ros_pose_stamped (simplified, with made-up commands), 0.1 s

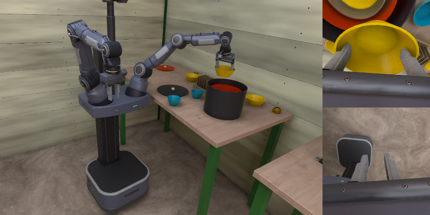R 481 -254 247, 0 0 -100, 18 -98 0, 30. L 507 565 278, -9 33 -94, -97 -22 1, 92. Base. Camera 1369 -698 681, -69 58 -44, 62 78 6
right_pose: {position: {x: 0.4813, y: -0.2538, z: 0.2465}, orientation: {x: -0.996, y: -0.092, z: 0.002, w: 0.000}}
right_gripper: {position: 0.0296}
left_pose: {position: {x: 0.5070, y: 0.5647, z: 0.2780}, orientation: {x: -0.770, y: 0.614, z: 0.139, w: 0.104}}
left_gripper: {position: 0.0919}
base: {forward: 0.0000, left: 0.0000, turn_left: 0.000}

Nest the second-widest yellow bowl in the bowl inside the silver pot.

right_pose: {position: {x: 0.4813, y: -0.2538, z: 0.2466}, orientation: {x: -0.996, y: -0.092, z: 0.002, w: 0.001}}
left_pose: {position: {x: 0.5569, y: 0.5316, z: 0.2740}, orientation: {x: -0.740, y: 0.650, z: 0.130, w: 0.114}}
left_gripper: {position: 0.0947}
